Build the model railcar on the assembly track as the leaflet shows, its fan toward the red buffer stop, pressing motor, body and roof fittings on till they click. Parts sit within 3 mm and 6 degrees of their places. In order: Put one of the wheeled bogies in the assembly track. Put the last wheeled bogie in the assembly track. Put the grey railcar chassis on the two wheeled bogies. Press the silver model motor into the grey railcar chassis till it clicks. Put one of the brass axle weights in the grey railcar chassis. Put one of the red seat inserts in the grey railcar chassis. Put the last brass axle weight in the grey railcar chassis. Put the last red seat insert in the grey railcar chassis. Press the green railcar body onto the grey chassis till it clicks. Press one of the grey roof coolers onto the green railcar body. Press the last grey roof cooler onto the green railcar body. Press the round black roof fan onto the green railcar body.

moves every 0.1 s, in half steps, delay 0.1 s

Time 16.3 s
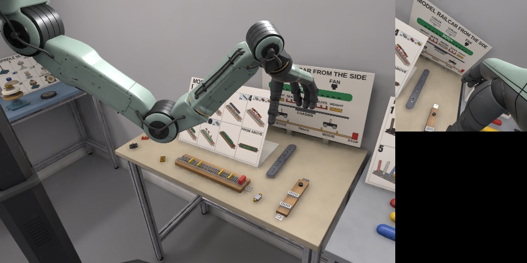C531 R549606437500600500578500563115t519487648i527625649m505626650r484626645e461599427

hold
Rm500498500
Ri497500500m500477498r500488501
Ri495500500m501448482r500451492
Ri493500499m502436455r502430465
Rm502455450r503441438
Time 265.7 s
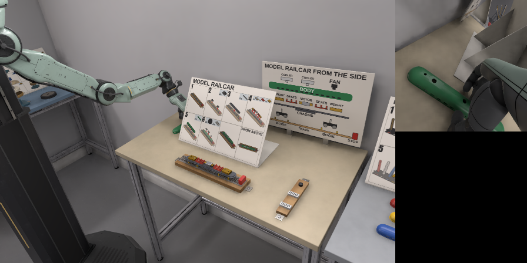C531 R464686579502600498575497434028t522523629i522589630m508553589r486548579e382612532

R500508500
hold
hold
Rt500504500i500496500
R500502500498498499500t500505500i500495500
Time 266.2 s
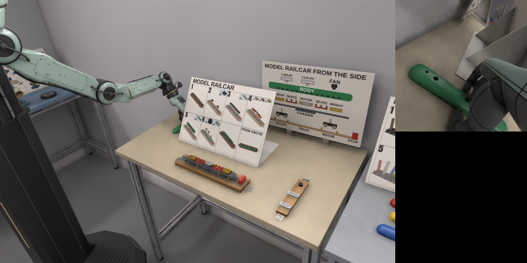C531 R464686579502600498575497434027t522524629i522588630m508553589r486548579e382612533

hold
R500502500500500500500t500504500i500495500
Ri500495500
Ri500495500
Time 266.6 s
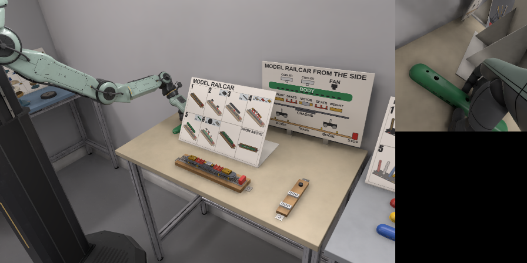C531 R464686579503600498576497435019t522529628i523581630m508553589r486548579e382612533

Rt500498500i500499500
Rt501502499i501497498m500500499r500501499
Rt501507498i501493497m500500496r500500497
Rt501510497i501490496r500500496
R501500498m500500496
R501500498t501510497i502489496m500500496r500500497
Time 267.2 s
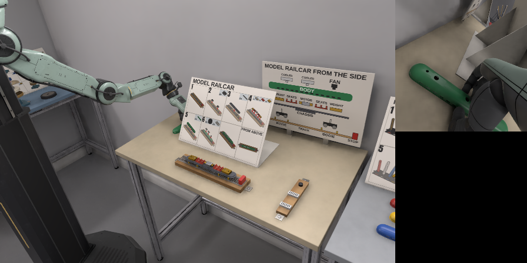C531 R464686579502600498576497435017t522530628i523580630m508553586r486548576e382612533

R501498498m500500496r500500497
Rm500500496r500501497
R500494500m500500496r500501497
R500490500r500501497
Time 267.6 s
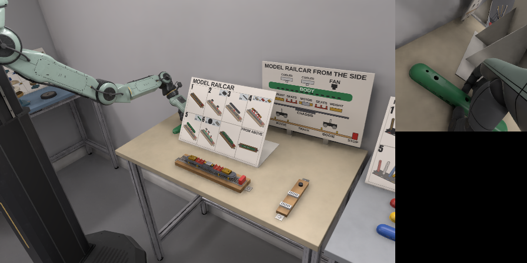C531 R464686578502600498576497435017t523531629i523580630m508553580r486549572e382613532

R500484500t500510496m500500497r500501497
R500484500
R500488500m500501498r500501498
R500494500
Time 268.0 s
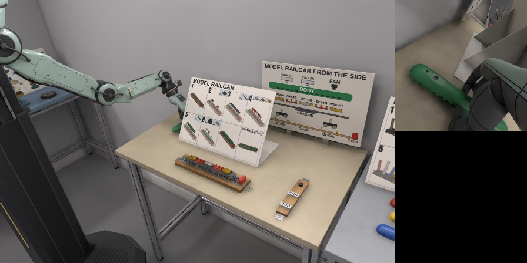C531 R464683579503600498576497435017t523531629i523580630m508553577r486550569e381613532

Rm500501499r500502499
hold
R498496499
R485486494500502500500
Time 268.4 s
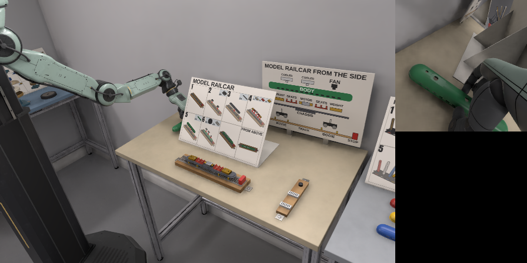C531 R464683579503600498576497435017t523531629i523580630m508554576r486552568e381614532

R468476487500504500500
R444480476500506500500
R424492468500506500500
R411500462500506500500
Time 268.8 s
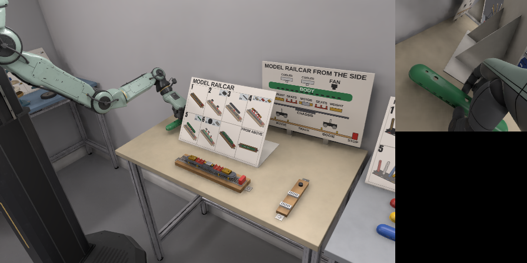C531 R452679574503600498573497432017t523531629i523580630m508554576r486552568e372623525

R409504462500508500500
R416506466498508501500
R430508470498506501500
R450514479
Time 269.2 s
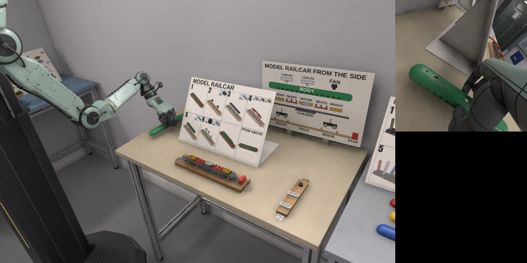C531 R434680566503600498570496429017t522531629i523580630m508554576r486552568e360633515

R468518487499502502500
R485514494
hold
hold
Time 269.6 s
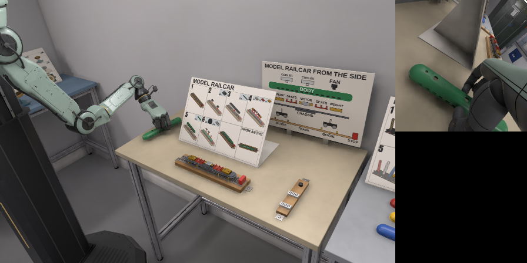C531 R430683564503600498569496428017t522531629i523580630m508554576r486552568e357635513

hold
R498506499
R498514499
R500516500
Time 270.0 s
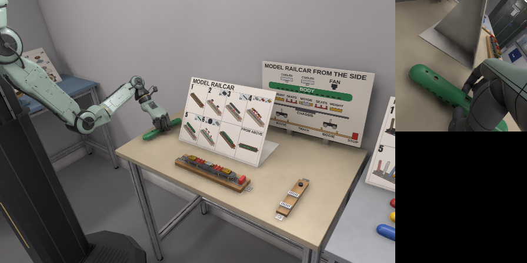C531 R430685564503600498569497428017t522531629i523580630m508554576r486552568e357635513

R500510500
R500504500
hold
hold
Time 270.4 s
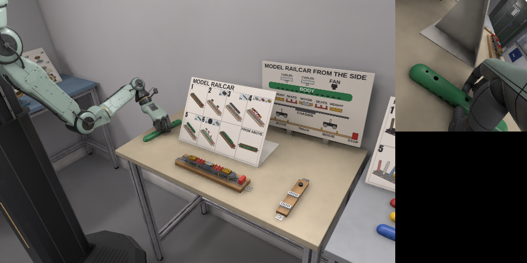C531 R430686564503600498569497428017t522531629i523580630m508554576r486552568e357635513

Rt500505498i501494498
Rt499500500i500499500
Rt500499500i500501500
hold
Rt500498500i500501500
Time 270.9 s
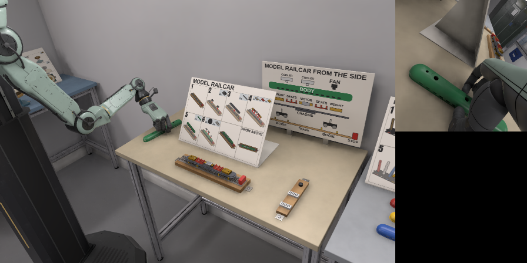C531 R430686564503600498569497428020t522529629i523582631m508554576r486552568e357635513

Ri500501500
Rt500494500i499505499m500500501r500500501
Rt500493500i499506499m500499506r500498505
Rt500494500i499504500m500498509r500499506
Rm500498509r500499506
